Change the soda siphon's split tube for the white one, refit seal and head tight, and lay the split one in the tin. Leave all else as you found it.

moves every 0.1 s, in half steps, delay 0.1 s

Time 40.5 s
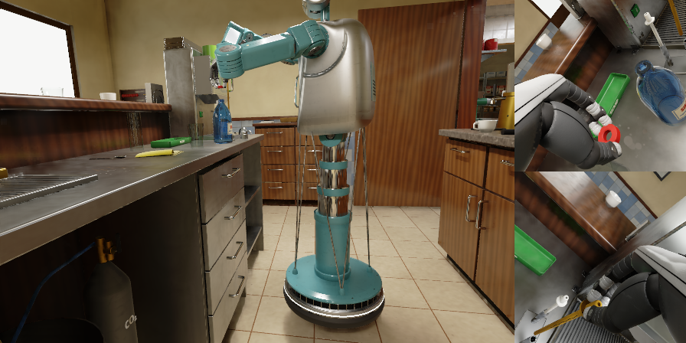C510 R457441669497600501402497519006t515536624i521557625m504556625e544411701 L456459596500600500581500442021t516474625i521437626m505438626e475448519

R500522498
hold
R500504502
hold
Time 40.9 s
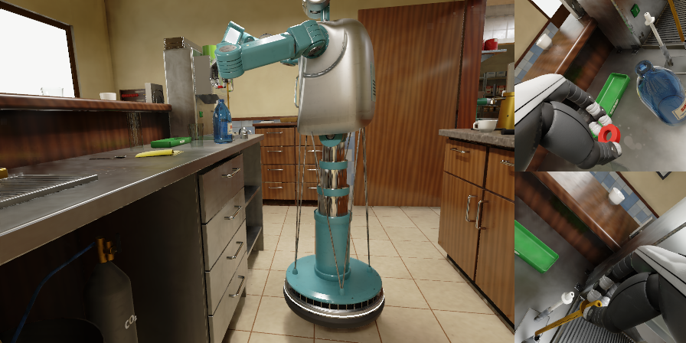C510 R457446669497600501402497519006t515536624i521557625m504556625e544413702 L456459596500600500581500442021t516474625i521437626m505438626e475448519

R500500500
hold
R502500502
R504500504
R504500506 Lt501486496m500503498
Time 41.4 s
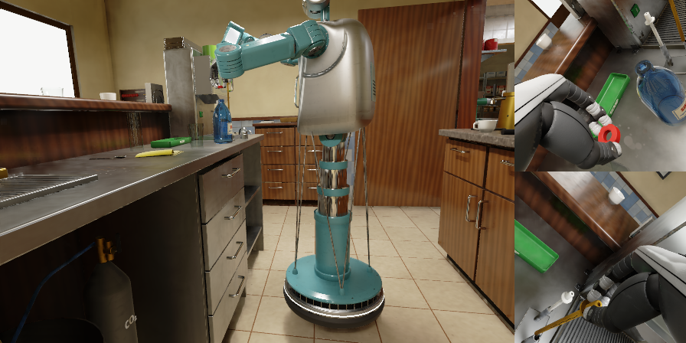C510 R458446669497600501402497519006t515536624i521557625m504556625e544413702 L456459596500600500581500442021t516474625i521437626m505438626e475448519

R506500505
R506500505
R504500506
hold
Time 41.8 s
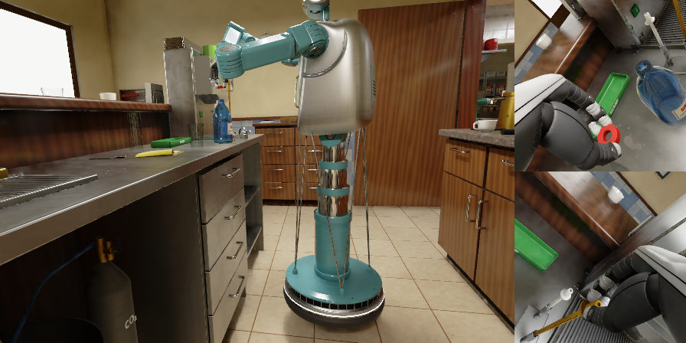C510 R459446670497600501402497519006t515536624i521557625m504556625e545413703 L457459596500600500581500442021t515475624i521438626m504439625e475448519

hold
hold
hold
R498500498 Lt502486497m500501500
R498504498
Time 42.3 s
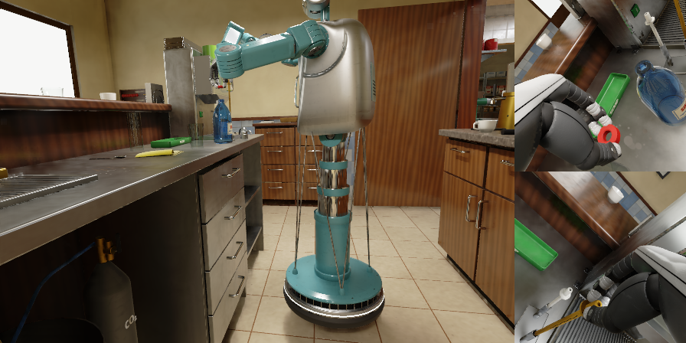C510 R459446671497600501402497519006t515536624i521557625m504556625e546413703 L457459596500600500581500442021t515475624i521438626m504439625e475448519

R498508500
R500510500
R500510500
R500512500
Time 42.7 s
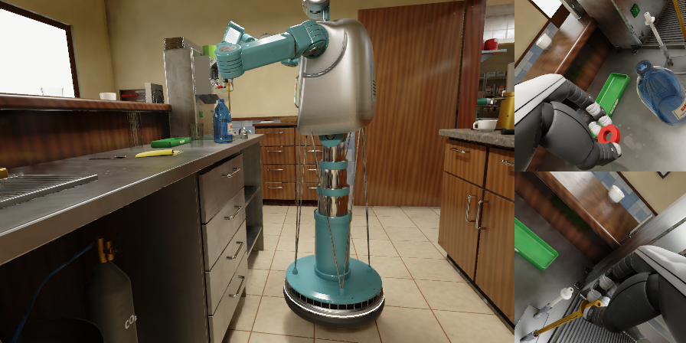C510 R459447671497600501402497519006t515536624i521557625m504556625e545414704 L456459596500600500581500442021t515475624i521438626m504438625e475448519

R500512500
R500508500
hold
hold
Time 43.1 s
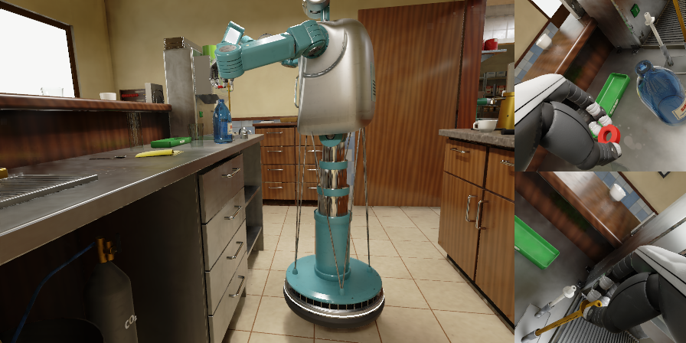C510 R459449671497600501402497519006t515536624i521557625m504556625e546415704 L456459596500600500581500442021t515475624i521438626m504438625e475448519

hold
R500508500
R500518498
R500534496
R500546496
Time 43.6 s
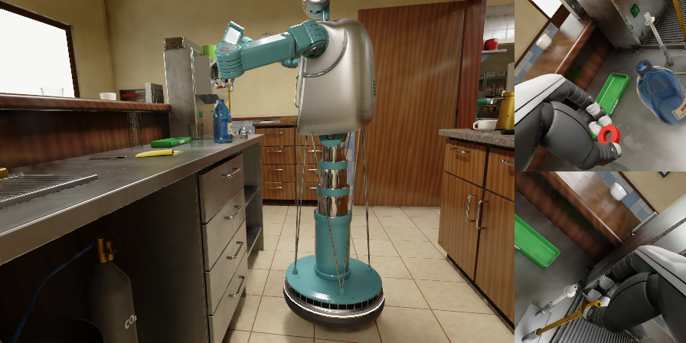C510 R458452670497600501402497519006t515536624i521557625m504556625e545417704 L457459596500600500581500442021t515475624i521438626m504438625e475448519

R500556496
R499564494
R499560494e500524502
R498552496e498520500
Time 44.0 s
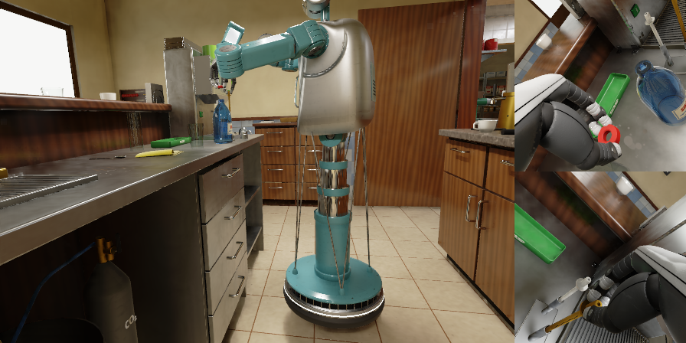C510 R458463669497600501402497519006t515536624i521557625m504556625e545422705 L457459596500600500581500442021t515475624i521438626m504438625e475448519

R500538498e498516500
R500526498e502512502
R500514500
R500510500
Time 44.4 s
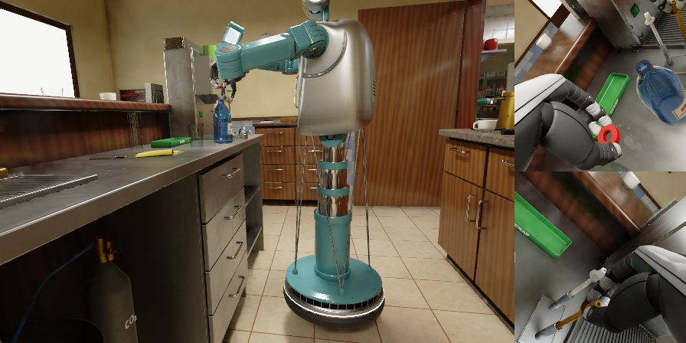C510 R458471669497600501402497519006t515536624i521557625m504556625e545425705 L456459596500600500581500442021t515475624i521438626m504438625e475448519

Rt500501500m500499500
Rt500499500i500501500m500501500
Rt500498500i500502500m500502500
Rt500498500i500503500m500503500
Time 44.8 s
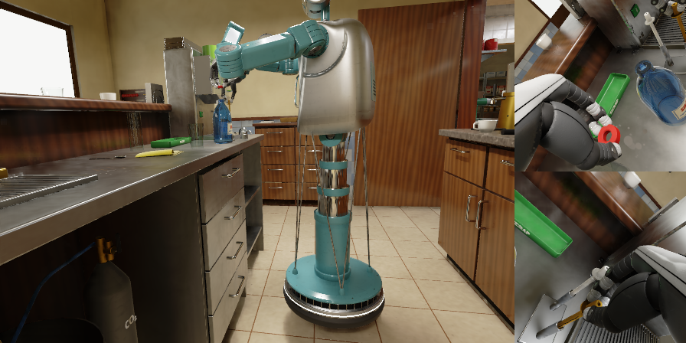C510 R458472669497600501402497519006t515535624i521557625m504556626e545426705 L457459596500600500581500442021t515475624i521438626m504438625e475448519

Rt500497500i500503500m500503500
Rt500494500i500506500m500507500
Rt500496500m500507500
Rt500497500
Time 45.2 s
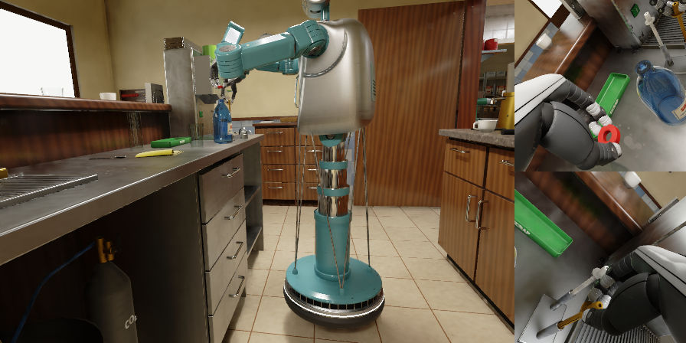C510 R458473669497600501402497519016t515531624i521562625m504562625e545426705 L456459596500600500581500442021t515475624i521438626m504438625e475448519

hold
hold
hold
hold
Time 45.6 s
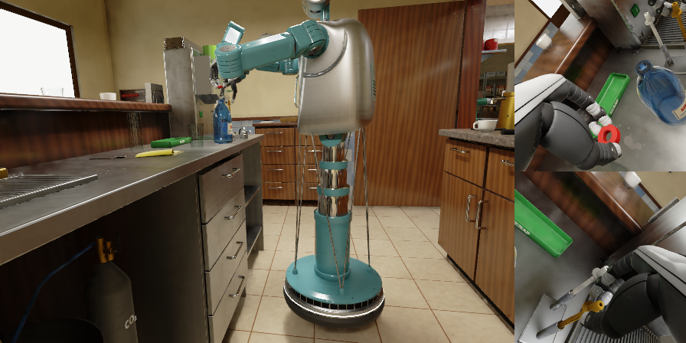C510 R458473669497600501402497519021t515529624i521565625m504565625e545426705 L456459596500600500581500442021t515475624i521438626m504438625e475448519

hold
Lt503486497m500502499
R500498500t500499500i500501500
R500490500
